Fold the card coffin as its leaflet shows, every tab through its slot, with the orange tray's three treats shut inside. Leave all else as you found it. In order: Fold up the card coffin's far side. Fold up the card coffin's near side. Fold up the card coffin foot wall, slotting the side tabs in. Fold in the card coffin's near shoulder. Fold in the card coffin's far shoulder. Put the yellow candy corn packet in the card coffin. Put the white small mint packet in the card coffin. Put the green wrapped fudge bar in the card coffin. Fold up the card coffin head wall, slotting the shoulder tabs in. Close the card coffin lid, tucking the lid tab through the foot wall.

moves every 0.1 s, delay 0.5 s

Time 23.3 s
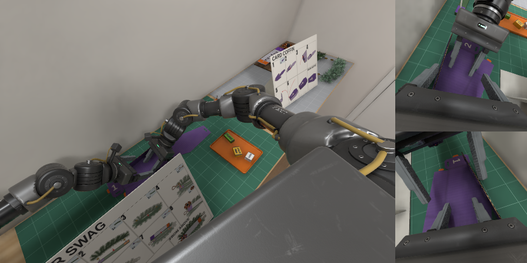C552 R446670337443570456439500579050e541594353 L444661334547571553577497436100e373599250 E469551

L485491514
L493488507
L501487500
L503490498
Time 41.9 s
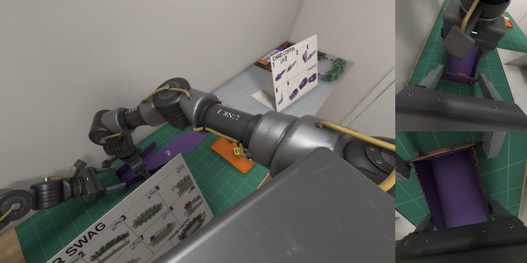C552 R441672336511599509437500578100e487576333 L423661323563559551563500422081e362597232 E469551

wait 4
R500500501500500500500
hold
hold
R499495499499500502500
R498487498498500504500e507486512
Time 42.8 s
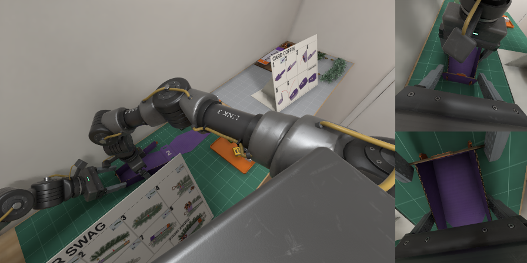C552 R441672336511599508437501578110e487576333 L424661323563558551563500422081e362597232 E469551

R496477498495501506500e513479518 L500501500500500500519
R495468497493501509500
R498467498491501511500
R504475502490500513500 L500499500
R511486506490500515500 L500492501499501502500
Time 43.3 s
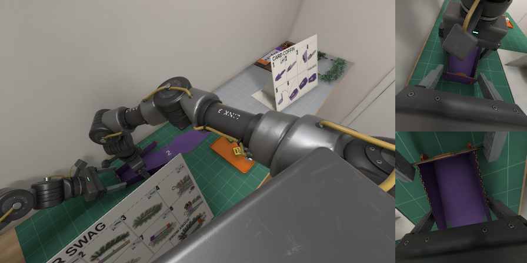C552 R440671336509599508437500578110e487576334 L424661323563558551563500422081e362597232 E469551

R517494509490499516500 L500483502496502505500
R520498511490499516500 L501483501496502506500
R521499511490499516500 L501490501
R520498511491499516500 L501498500498501502460
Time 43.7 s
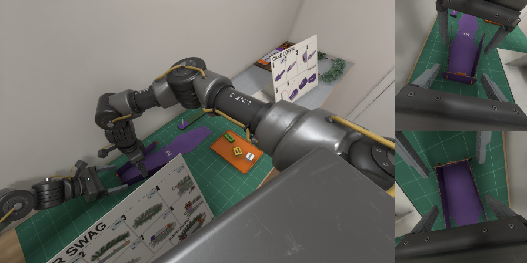C552 R439659335496600498438499578110e495568343 L424662323563558551563500422100e363597232 E469551

R520498510491499516500 L502500502498500502460
R519497511491499516500 L505500504497500503460
R521498512491500516500 L506500504497500504460
R519498510492500514500 L506500505498500504460
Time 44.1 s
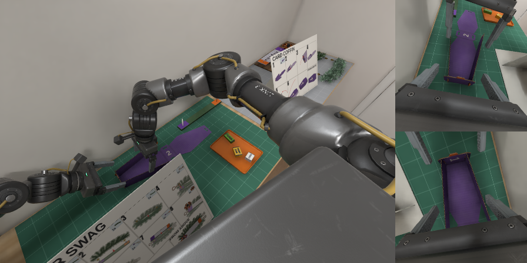C552 R446656338475596485437496578110e517570354 L424657323561564548561501421100e361592234 E469551

R515498507493499511500 L505501503498500502470
R508498504496499507500 L505501503499500501500
L504501503499500501500
R500500500499500501500 L506507505
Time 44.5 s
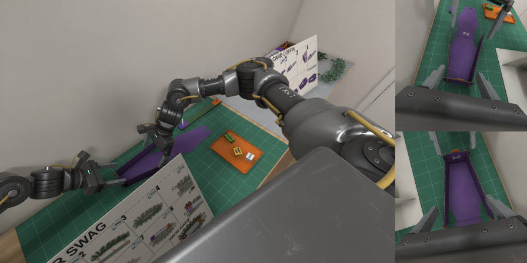C552 R454655343455585473438491578110e541576359 L425656325559567545561500421067e362591237 E469551

R500500500 L508517507
L512526509
L512528509
R500503500 L509524507
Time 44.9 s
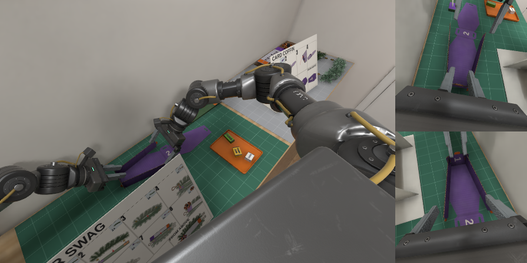C552 R459654346444576467438489578110e555580359 L427657326556570544561500421030e363590241 E469551

R500507500 L504516503
R500510499 L501510501
R500511499 L500507500
R497509503 L500507499
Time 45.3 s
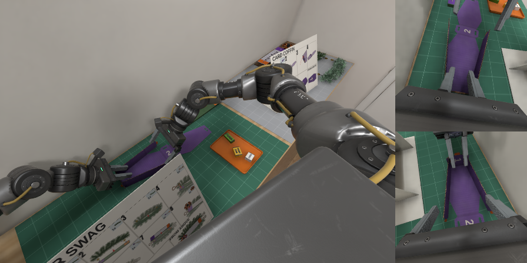C552 R459654346444576466439489578110e556580359 L431664329556570543561500421030e367594244 E469551

R493505509 L500508499
R489501513 L500509499
R488500515
R489504513498500498500
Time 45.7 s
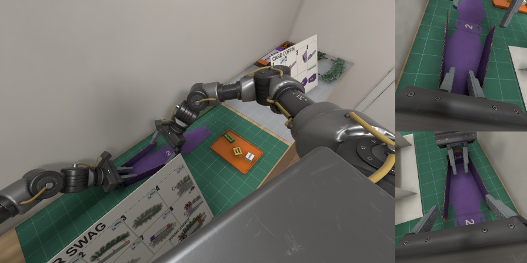C552 R459657346444576466438489578110e555581358 L433670331556571543561500421030e371598247 E469551

R494509508493500494500
R499512501492500493500
R503514497
R504512495
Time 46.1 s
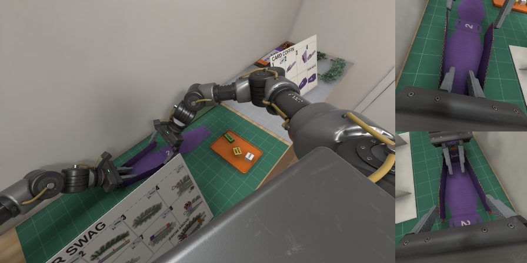C552 R456659350444576466438489578110e552582359 L432671331556570544561501421030e371598248 E469551

R503507497
hold
hold
hold
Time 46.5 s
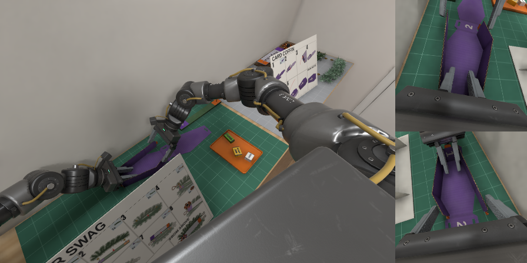C552 R454662351449576460438500578110e543582358 L433671331557569544561500421030e371599247 E469551

hold
R499501501499500500500
R498501502
hold
hold
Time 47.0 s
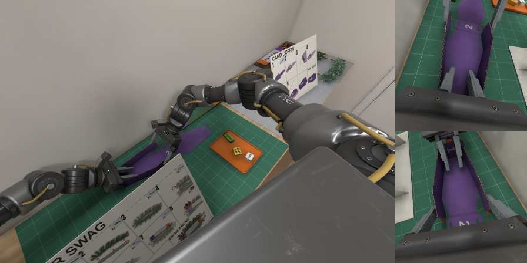C552 R455665350449576460438500578110e544584358 L432671331557569544561500421030e371599247 E469551

hold
R501502500501501499500
R503503500501502499490
R503503500500502500490
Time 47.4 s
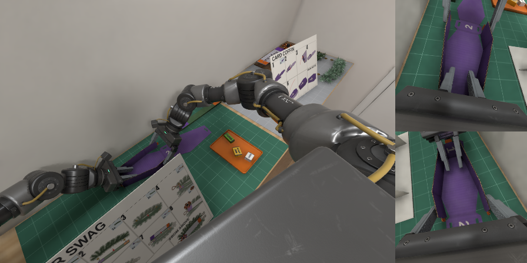C552 R455665350449576460438500578110e543584357 L432671331557569544561500421030e371599247 E469551

R501502501500501500460
R500502501500500500490
R500501501500500500490
R500501501500500500490
R500500500500500500464
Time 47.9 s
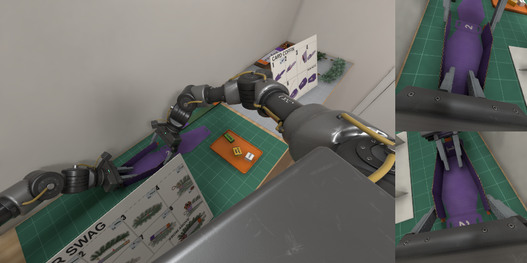C552 R456665350449577461439500579110e544584357 L433671331557569544561500421030e371599247 E469551

hold
hold
R499501501
hold
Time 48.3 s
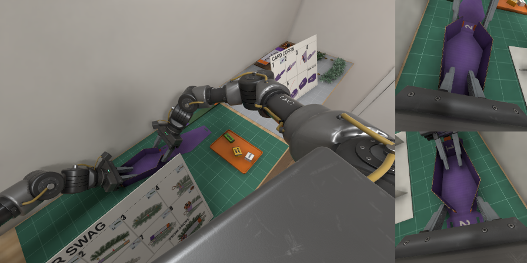C552 R456666350449577461439500580075e545585357 L432671331557569544561500421030e371599247 E469551

hold
hold
hold
hold
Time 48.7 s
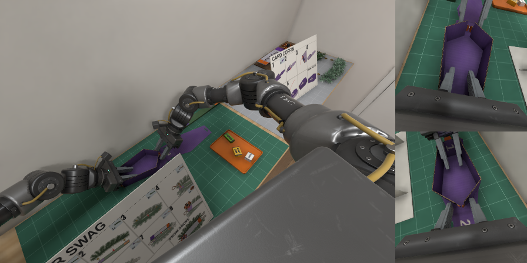C552 R456666350449577462440499580040e545584357 L432671331557569544561500421030e371599247 E469551

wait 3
R499501501500500500540
R499501501500500500540
R499501501500500499540
R499500500500500499540
R499500500500500500540
R500501501499500500528
hold
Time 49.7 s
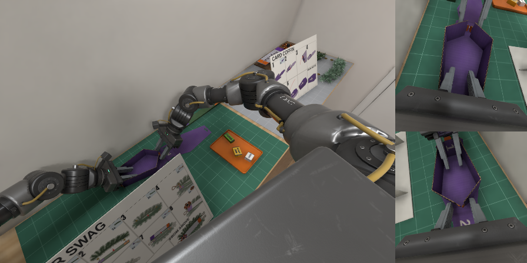C552 R456666350449577461439499580039e545585357 L432671331557569544561500421030e371599247 E469551

R499501501500500500500
hold
hold
hold
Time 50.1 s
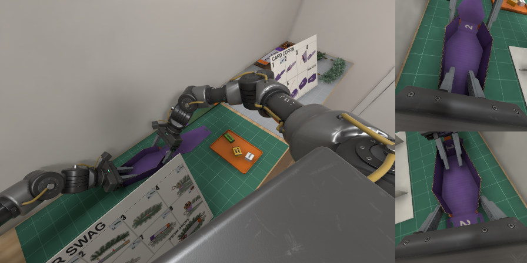C552 R456666350449577462439500580094e545584357 L433671331557569544561500421030e371599247 E469551

R502496503
R506491505
R513483508499501500500
R520478510499501501500
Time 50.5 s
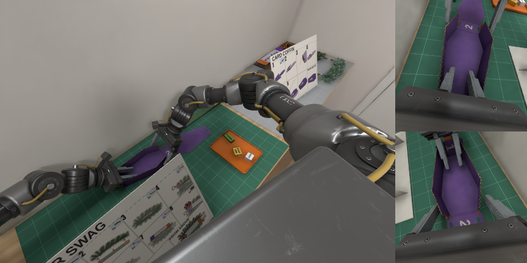C552 R456666350449577461439500580108e545584357 L432671331557569544561500421030e371599247 E469551

R531472512498503502500
R541469512498504502460
R552470511498507502500
R558474509497508503500
R563481507497510503500
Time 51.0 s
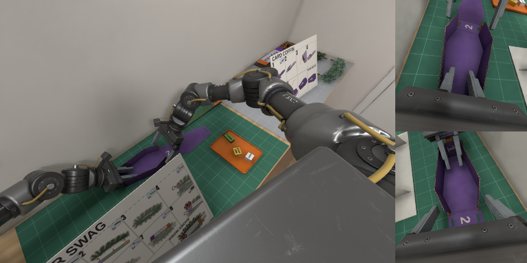C552 R459662351449577461440500580108e548582358 L433671331557569544561500421030e371599247 E469551

R567486506498511503500
R569491504498512502500
R570495504499513501500
R569500503499512500500
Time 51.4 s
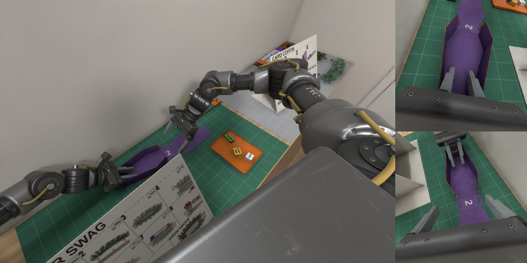C552 R475650356444575464445500584107e568575359 L433671331557569544561500421030e371599247 E469551

R569505502500512499500
R566511500500510498500
R562515499500509498500
R553516499500507498500
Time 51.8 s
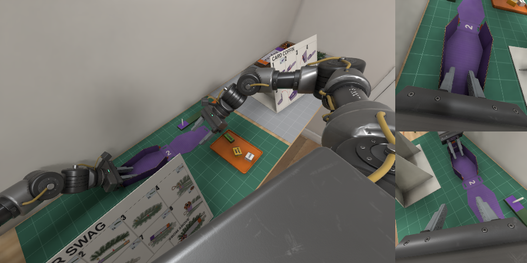C552 R502643358436571471459500591068e597570349 L432671331557569544561500421030e371599247 E469551

R543516499500506498500
R528513499500504498500
R518510499
R508505500
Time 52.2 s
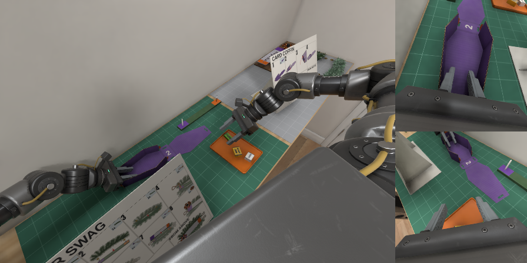C552 R530645358433572482475500597068e619564334 L432671331557569544561500421030e371599247 E469551

hold
hold
hold
R495508500
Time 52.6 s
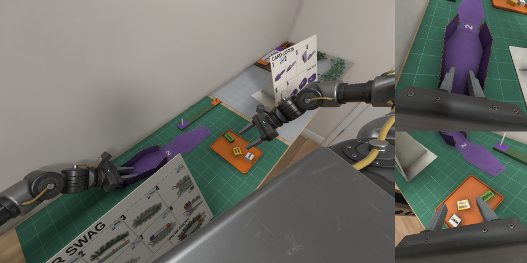C552 R548651357434574488483501599068e626560326 L432671331557569544561500421030e371599247 E469551

R491516500501500499500
R487525499
R484529499
R485529499
R487524499
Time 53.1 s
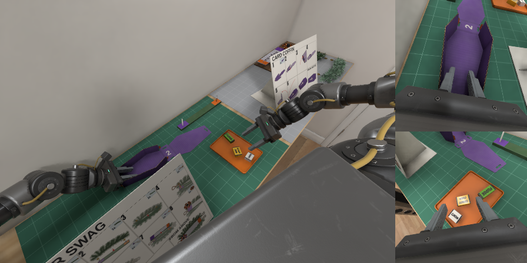C552 R551652357434574488483501599068e627559325 L432671331557569544561500421030e371599247 E469551

R492517499e491508508
R494511499
R496506501
hold
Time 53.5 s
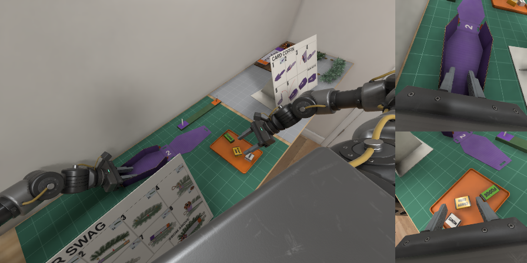C552 R546661356434575489483500599068e623564329 L432671331557569544561500421030e371599247 E469551

hold
R500500501500501500474
hold
hold
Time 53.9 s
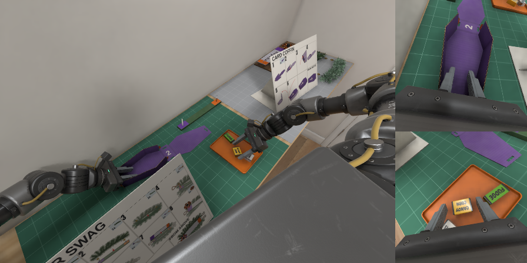C552 R542668356434575489483500599068e619569333 L432671331557569544561500421030e371599247 E469551

hold
hold
hold
R500496501500500500495
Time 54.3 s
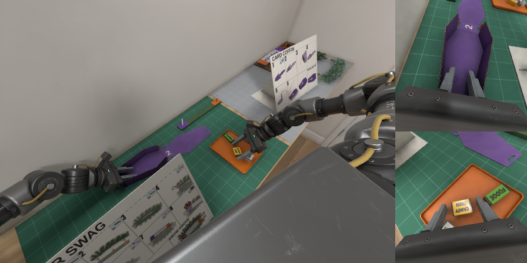C552 R542669356434575489484500599063e619569333 L432671331557569544561500421030e371599247 E469551

R500491501
R497483501500499500500
R491478500499498500500
R480472499499497501500
R468471497499495502500
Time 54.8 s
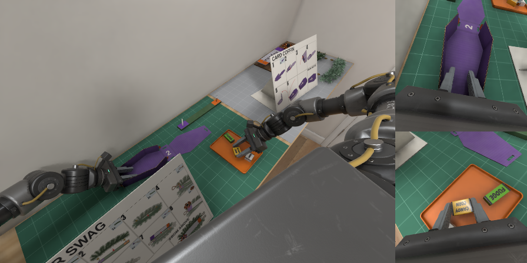C552 R542669356434575490484500599045e619569333 L432671331557569544561500421030e371599247 E469551

R453471495499493503500
R443474494499491503500
R436478493499490503500
R433481493499490502500
